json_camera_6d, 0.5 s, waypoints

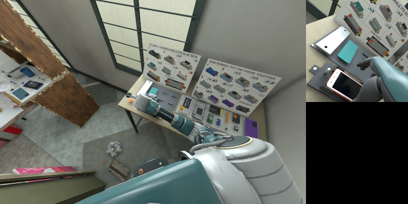R -19 20 721, 0 54 84, 44 -76 49, 96, tips 16 -11 123, 23 106 124, 6 105 125, -10 40 66, -21 39 59. Base. Head -18 57. Camera 691, 0 -54 -84
{"arm": {"position": [-0.019, 0.020, 0.721], "rotation": [-0.899, -0.369, 0.233, 0.437, -0.757, 0.486], "gripper": 0.096, "thumb": [0.016, -0.011, 0.123], "index": [0.023, 0.106, 0.124], "middle": [0.006, 0.105, 0.125], "ring": [-0.010, 0.040, 0.066], "little": [-0.021, 0.039, 0.059]}, "base": [0.000, 0.000, 0.000], "head": [-0.321, 1.000]}

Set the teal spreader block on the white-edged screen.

{"arm": {"position": [-0.017, 0.008, 0.730], "rotation": [-0.968, -0.211, 0.137, 0.252, -0.813, 0.524], "gripper": 0.076, "thumb": [0.015, 0.006, 0.124], "index": [0.023, 0.090, 0.125], "middle": [0.006, 0.094, 0.125], "ring": [-0.010, 0.040, 0.066], "little": [-0.021, 0.040, 0.059]}, "base": [0.000, 0.000, 0.000], "head": [-0.321, 0.999]}
